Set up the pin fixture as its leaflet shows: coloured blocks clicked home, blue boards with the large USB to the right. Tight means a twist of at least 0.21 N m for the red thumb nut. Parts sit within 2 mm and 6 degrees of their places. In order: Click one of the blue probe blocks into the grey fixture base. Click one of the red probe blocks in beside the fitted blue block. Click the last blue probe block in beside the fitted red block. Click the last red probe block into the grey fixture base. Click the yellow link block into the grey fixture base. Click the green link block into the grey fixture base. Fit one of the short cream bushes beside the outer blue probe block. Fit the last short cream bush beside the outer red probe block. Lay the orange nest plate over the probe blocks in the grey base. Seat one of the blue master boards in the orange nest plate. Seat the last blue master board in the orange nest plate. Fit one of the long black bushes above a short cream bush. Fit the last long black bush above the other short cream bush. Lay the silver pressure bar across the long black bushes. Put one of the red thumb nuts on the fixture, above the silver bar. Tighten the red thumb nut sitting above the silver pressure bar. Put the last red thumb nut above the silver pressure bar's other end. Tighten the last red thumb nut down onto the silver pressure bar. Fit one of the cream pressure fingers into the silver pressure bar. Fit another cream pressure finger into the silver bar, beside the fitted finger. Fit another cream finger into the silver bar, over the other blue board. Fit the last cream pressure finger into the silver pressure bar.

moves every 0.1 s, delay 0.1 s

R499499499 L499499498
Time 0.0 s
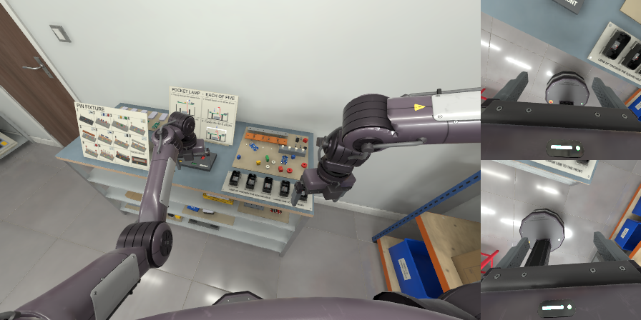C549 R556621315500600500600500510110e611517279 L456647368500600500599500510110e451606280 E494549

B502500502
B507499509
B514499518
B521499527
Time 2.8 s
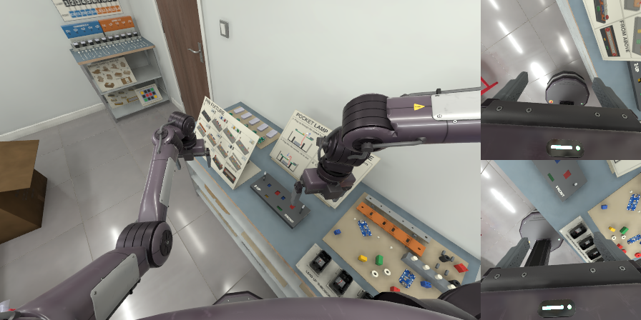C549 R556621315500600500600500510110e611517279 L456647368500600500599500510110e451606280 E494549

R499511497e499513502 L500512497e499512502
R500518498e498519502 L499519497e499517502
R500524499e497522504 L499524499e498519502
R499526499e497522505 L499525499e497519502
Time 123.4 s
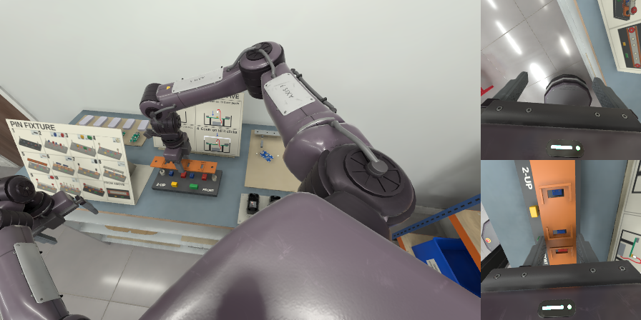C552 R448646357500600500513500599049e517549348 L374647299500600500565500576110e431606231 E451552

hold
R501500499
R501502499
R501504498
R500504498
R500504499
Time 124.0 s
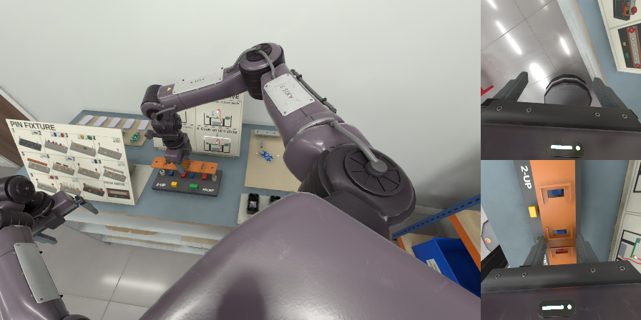C552 R449648357501600500513500599049e516550348 L374647299500600500565500576110e431606231 E451552

R500504499
R501504498
R501504498
R501504498
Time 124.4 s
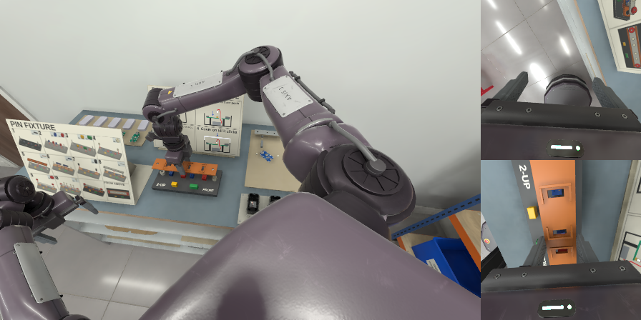C552 R449650357500600500513499599049e516551348 L374647299500600500565500576110e431606231 E451552

R500505499
R500505499
R500504498
R501502498
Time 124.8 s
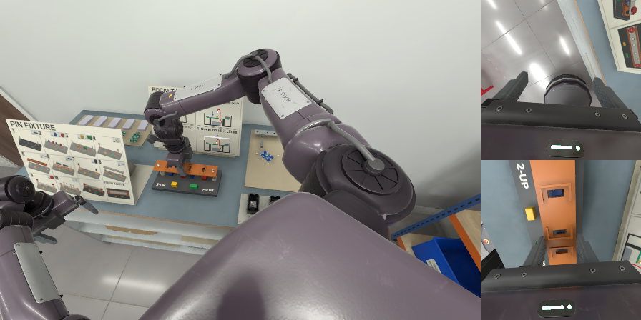C552 R449652357501600500513500599049e515552348 L374647299500600500565500576110e431606231 E451552

R501500499
hold
hold
R500505498e493502498
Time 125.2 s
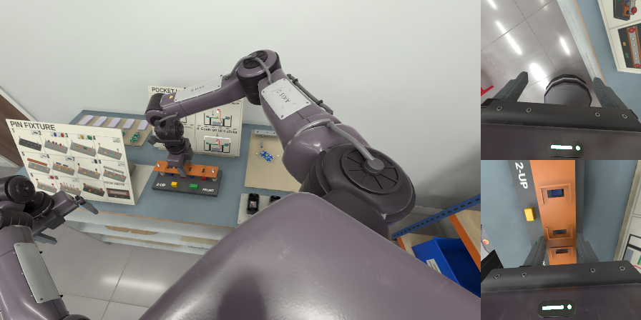C552 R449653357500600500513500599049e516552348 L374647299500600500565500576110e431606231 E451552

R500512498e491503497
R501516499e492508497
R500515499
R501511499
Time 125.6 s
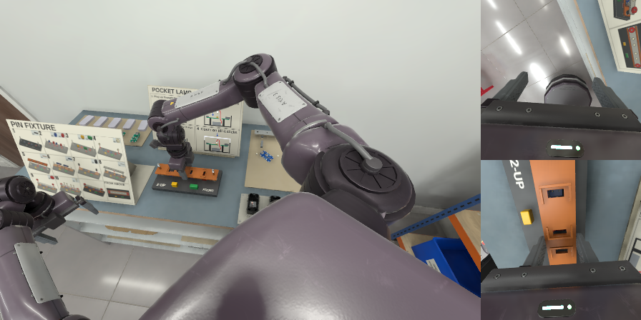C552 R449659357501600500513500599049e514554348 L374647299500600500565500576110e431606231 E451552

R501508499
hold
hold
hold
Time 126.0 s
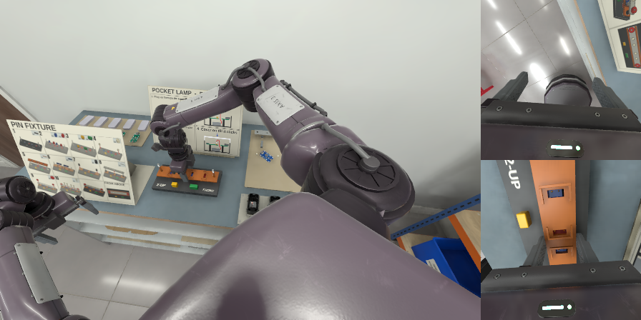C552 R449662357501600500513500599049e513557347 L374647299500600500565500576110e431606231 E451552

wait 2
R501500498500500500510
R501499498500500501509
hold
R500499499500500500500
hold
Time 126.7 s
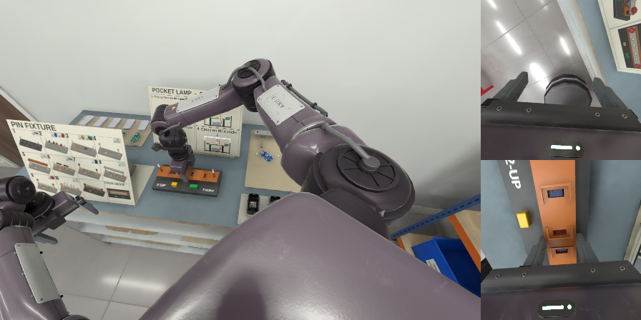C552 R449662357501600500513500599059e513557347 L374647299500600500565500576110e431606231 E451552

hold
hold
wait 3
R501490499
R501480499
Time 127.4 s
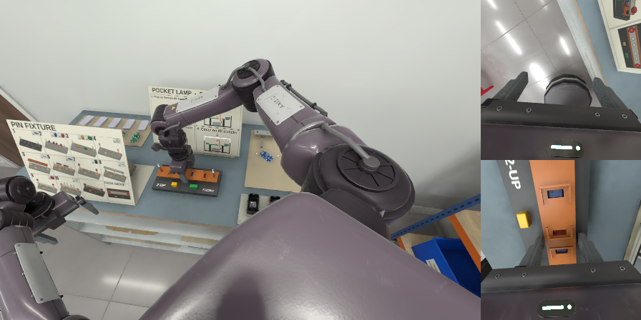C552 R448662357500600500513500599058e513557347 L374647299500600500565500576110e431606231 E451552

R503470499
R509466499500500500484
R524468500500503500500
R539475501500507500500e538486507
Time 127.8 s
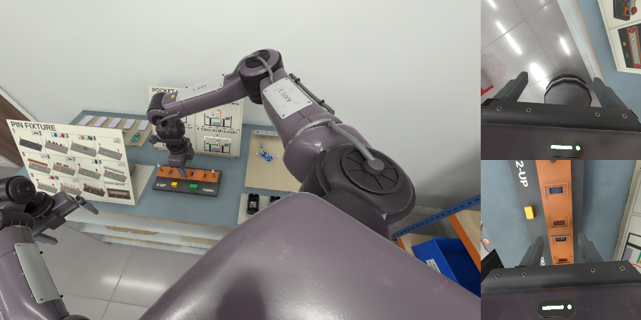C552 R452649357500600500513500599058e522550350 L374647299500600500565500576110e431606231 E451552

R548486503500510500500
R552495503500513500500
R553501503500517499500
R552502503499519499500
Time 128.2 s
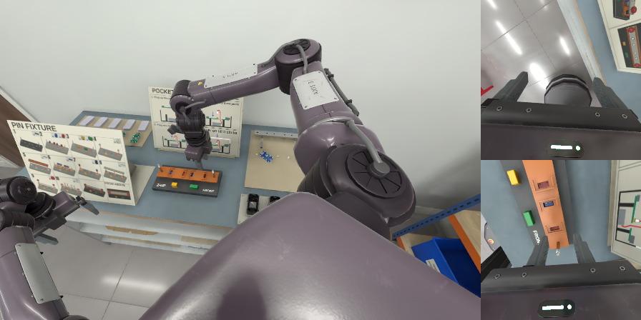C552 R472645359500600501530500595042e544549351 L374648299500600500565500576110e431606231 E451552

R551503502499520500500
R551503502500522500500
R553503502500523500500
R553503503500524500500
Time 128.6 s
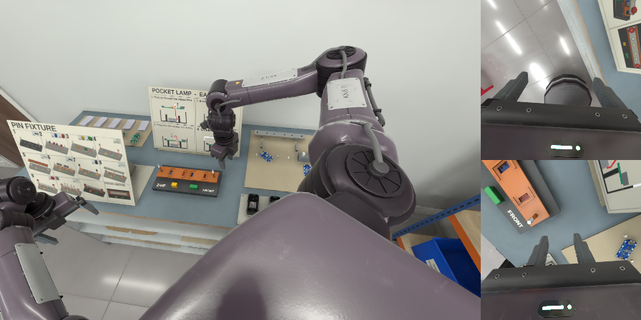C552 R495646361500600500559500581042e566551345 L374648299500600500565500576110e431606231 E451552

R552503503500525499500
R551503503500525499500
R551503503500524500500e536506474
R552503502500524500500e535507470
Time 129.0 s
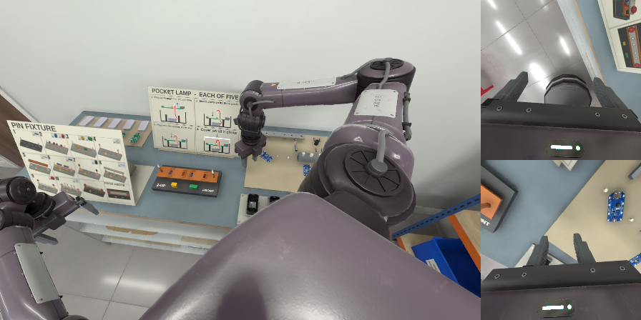C552 R515648362500600500582500557042e579553337 L374647299500600500565500576110e430606231 E451552

R552503503500524500500e530509470
R552503503500524500500e527507470
R552503502500522500500e522500473
R552503502500521499500e518495476
